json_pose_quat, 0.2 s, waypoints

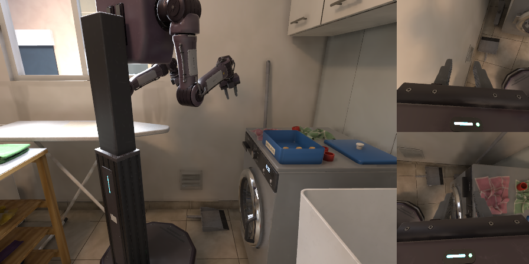R 537 -183 241, 51 5 -86, 62 -72 33, 40. L 536 187 241, 51 -4 -86, -62 -71 -33, 40. Base. Camera -564 -772 407, 76 58 -30, 60 -80 0
{"right": {"position": [0.537, -0.183, 0.241], "rotation": [0.079, 0.891, 0.369, 0.255], "gripper": 0.040}, "left": {"position": [0.536, 0.187, 0.241], "rotation": [0.081, -0.891, 0.369, -0.252], "gripper": 0.040}, "base": [0.000, 0.000, 0.000]}

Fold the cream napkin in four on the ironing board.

{"right": {"position": [0.538, -0.183, 0.241]}, "left": {"position": [0.537, 0.188, 0.241]}, "base": [-0.012, -0.003, 0.133]}
